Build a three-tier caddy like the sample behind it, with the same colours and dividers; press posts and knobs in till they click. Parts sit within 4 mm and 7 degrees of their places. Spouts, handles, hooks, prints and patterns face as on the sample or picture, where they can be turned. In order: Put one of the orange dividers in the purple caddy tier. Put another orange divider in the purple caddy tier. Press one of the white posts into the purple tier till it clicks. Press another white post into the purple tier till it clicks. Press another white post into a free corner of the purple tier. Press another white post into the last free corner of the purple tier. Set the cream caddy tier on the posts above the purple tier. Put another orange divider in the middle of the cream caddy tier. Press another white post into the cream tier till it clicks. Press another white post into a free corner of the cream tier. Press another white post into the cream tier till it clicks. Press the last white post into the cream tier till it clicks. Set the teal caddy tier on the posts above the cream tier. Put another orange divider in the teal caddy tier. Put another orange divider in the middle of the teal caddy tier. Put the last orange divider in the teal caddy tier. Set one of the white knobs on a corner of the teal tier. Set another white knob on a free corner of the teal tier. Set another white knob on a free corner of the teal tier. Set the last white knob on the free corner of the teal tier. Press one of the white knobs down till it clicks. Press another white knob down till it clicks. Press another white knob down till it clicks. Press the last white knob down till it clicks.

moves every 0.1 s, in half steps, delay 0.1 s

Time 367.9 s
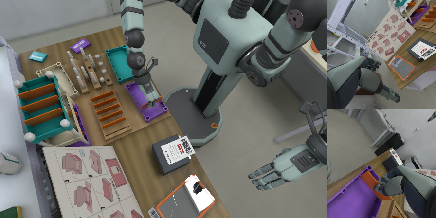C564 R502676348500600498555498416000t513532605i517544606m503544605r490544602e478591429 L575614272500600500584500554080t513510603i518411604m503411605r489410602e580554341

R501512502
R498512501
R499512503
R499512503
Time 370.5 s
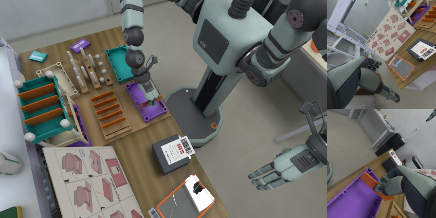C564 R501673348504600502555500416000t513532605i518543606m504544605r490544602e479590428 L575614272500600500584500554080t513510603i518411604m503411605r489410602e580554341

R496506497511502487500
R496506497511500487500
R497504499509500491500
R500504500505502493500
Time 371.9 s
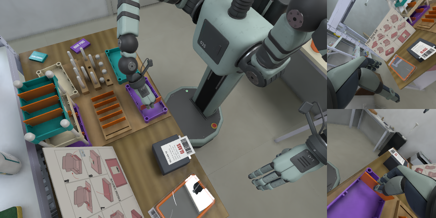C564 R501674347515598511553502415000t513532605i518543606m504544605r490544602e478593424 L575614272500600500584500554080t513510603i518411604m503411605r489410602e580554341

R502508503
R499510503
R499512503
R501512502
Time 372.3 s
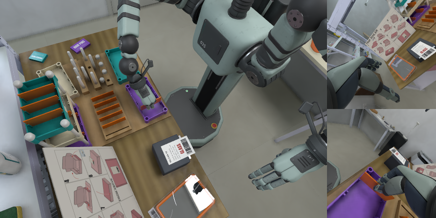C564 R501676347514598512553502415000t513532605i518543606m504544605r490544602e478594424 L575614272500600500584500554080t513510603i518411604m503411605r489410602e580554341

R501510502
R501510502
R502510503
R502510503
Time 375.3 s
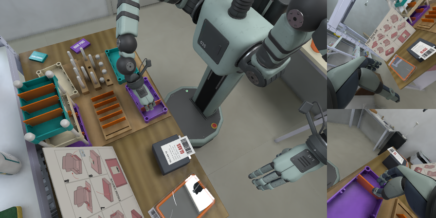C564 R497673345512599510552502415016t513525605i517553605m504554606r490554602e479593423 L575614272500600500584500554080t513510603i518411604m503411605r489410602e580554341

R416492453493506508500
R410492450492506511500
R410492450491506512500
R416490453492504511500
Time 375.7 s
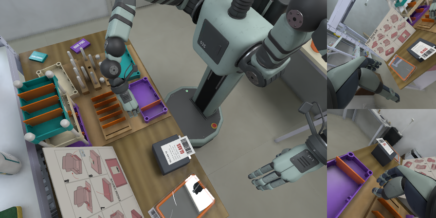C564 R478671334506600505548501413016t513525605i517553605m504554606r490554602e481597415 L575614272500600500584500554080t513510603i518411604m503411605r489410602e580554341

R430492461494504510500
R448500472495504507500
R467510482496502505500
R483520494
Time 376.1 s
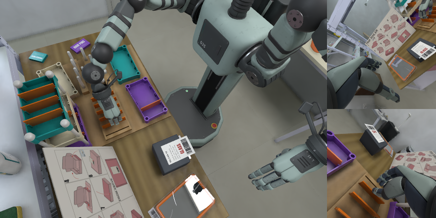C564 R465671326501600501546500411016t513525605i517553605m504554606r490554602e483604408 L575614272500600500584500554080t513510603i518411604m503411605r489410602e580554341

R496524500
R499516503
hold
hold
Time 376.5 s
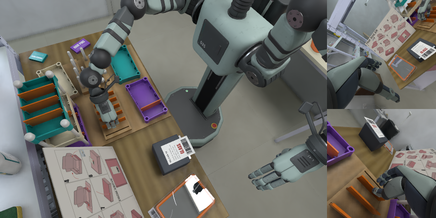C564 R463675325500600501546500411016t513525605i517553605m504554606r490554602e483606407 L575614272500600500584500554080t513510603i518411604m503411605r489410602e580554341

R502498503
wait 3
R499510503
R498522501t500502500i500499500m500498500r500497500
R498530501i501500500m500499499
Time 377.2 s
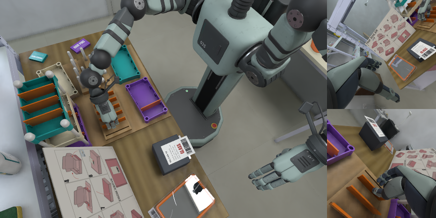C564 R463677325500600500546500411015t513525605i517553605m504553606r490553602e482608407 L575614272500600500584500554080t513510603i518411604m503411605r489410602e580554341

R501528502t500506499i500498500m500498499
R502516503t500501500i500499500m500498500
Ri500501500m500501500
Rt500504499i500498500m500499500
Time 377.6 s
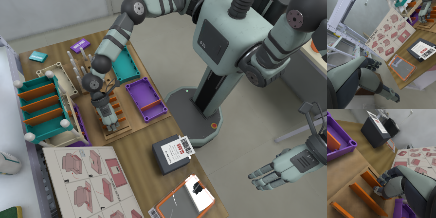C564 R463681325500600501546500411011t513528604i518552605m504551605r490551602e482610406 L575614272500600500584500554080t513510603i518411604m503411605r489410602e580554341

Rt500501500i500499500r500498500
Rt500504500i500496500m500496500r500494500
Ri500496500m500496500
Rt500504500i500496500m499496500r500494500
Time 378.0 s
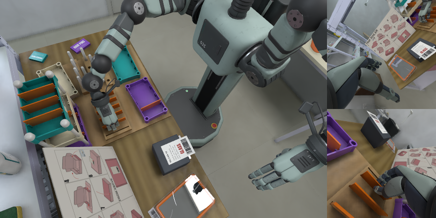C564 R463681325500600500546500411004t513531604i518549605m504548605r489546603e482610406 L575614272500600500584500554080t513510603i518411604m503411605r489410602e580554341

Rt500504500i500495500m499496500r500496500
Rt500499500i500495500m500496500r500499499
Ri500495500m500495500
R501500502t500504499i500499500m501500500r500498499
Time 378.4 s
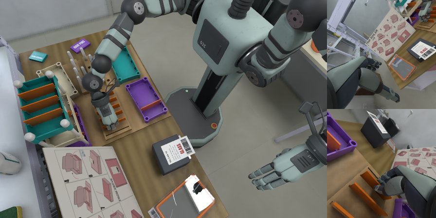C564 R463681325500600500546500411001t513530605i518544606m503544605r489545602e482610406 L575614272500600500584500554080t513510603i518411604m503411605r489410602e580554341

Rt501511497i500499498r500499500
hold
R500498504i499497498m500498499r501498499
R502486503t500508498
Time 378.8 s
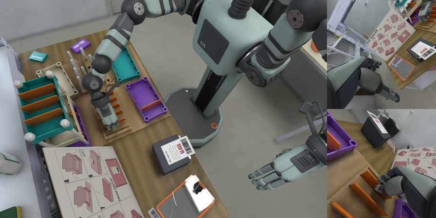C564 R463681325500600500546500411000t513533604i518546605m504546605r489545603e482610406 L575614272500600500584500554080t513510603i518411604m503411605r489410602e580554341

R502470503t500507498
R504444507i500496499
R508426514
R519430533500498500500r499500500
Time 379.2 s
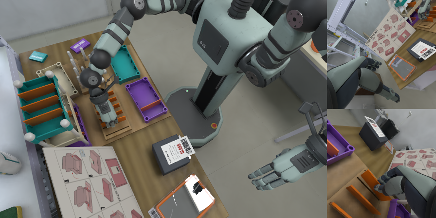C564 R464669326500600500546500411000t513533605i518546605m504545605r490543602e483603408 L575614272500600500584500554080t513510603i518411604m503411605r489410602e580554341

R532452553499496498500e485450559
R545478576498492497500e478456579
R555496593498490497500e478462588
R560506599499488498500e484466589
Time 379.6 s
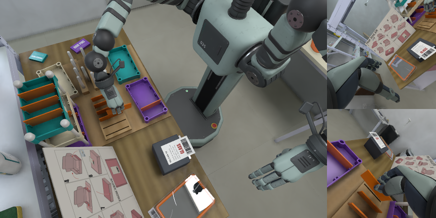C564 R472665340501600499550499414000t513533605i518546605m504545605r489544602e479592424 L575614272500600500584500554080t513510603i518411604m503411605r489410602e580554341

R563508600501488497500e489474586
R564508597501490497500
R559510593501490497500
R549512576499490498500
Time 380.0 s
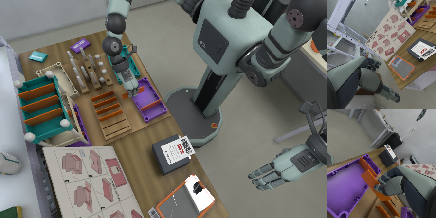C564 R484667360502600499557498418000t513533605i518546605m504545605r489544602e478587442 L575614272500600500584500554080t513510603i518411604m503411605r489410602e580554341

R535516554499492498500
R519520530
R507524512
R502518503502500499500r501499500
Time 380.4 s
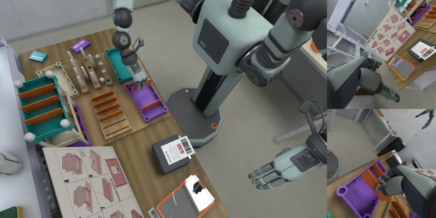C564 R489672368502600499560498420000t513533605i518546605m504545605r489544602e477588447 L575614272500600500584500554080t513510603i518411604m503411605r489410602e580554341

hold
hold
hold
hold
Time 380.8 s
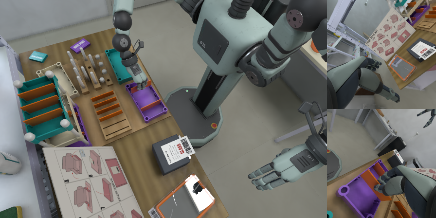C564 R489673368503600500560498420000t513533605i518546605m504545605r490544602e477588447 L575614272500600500584500554080t513510603i518411604m503411605r489410602e580554341

hold
hold
R499504503
R497508504
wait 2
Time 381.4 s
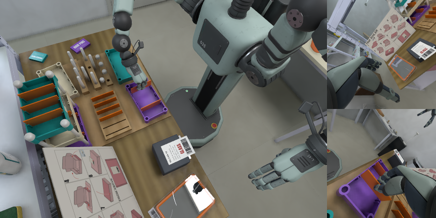C564 R488674368502600499560498420000t513533605i518546605m504545605r490544602e477589447 L575614272500600500584500554080t513510603i518411604m503411605r489410602e580554341

R501500502
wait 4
R501500502502500499500
R500502500
R500506500
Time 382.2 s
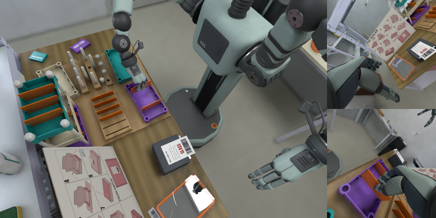C564 R488674368503600500560498420000t513533605i518546605m504545605r490544602e476589446 L575614272500600500584500554080t513510603i518411604m503411605r489410602e580554341

R501510502
R501510502
R501510502
R501510502
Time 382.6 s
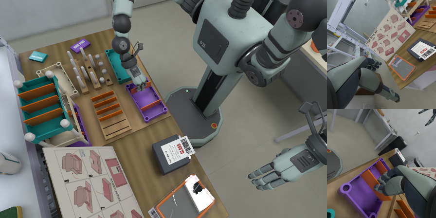C564 R488676368503600500560498420000t513533605i518546605m504545605r490544602e476590445 L575614272500600500584500554080t513510603i518411604m503411605r489410602e580554341

R501510502
R503510501
R503512501
R501512502
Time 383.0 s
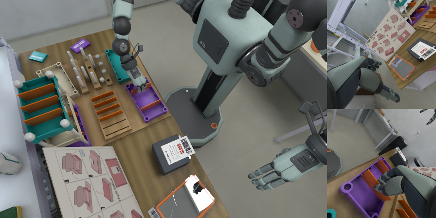C564 R488679368503600500560499420000t513533605i518546605m504545605r490544602e475591444 L575614272500600500584500554080t513510603i518411604m503411605r489410602e580554341

R501510502
R501508502
R501506502
hold
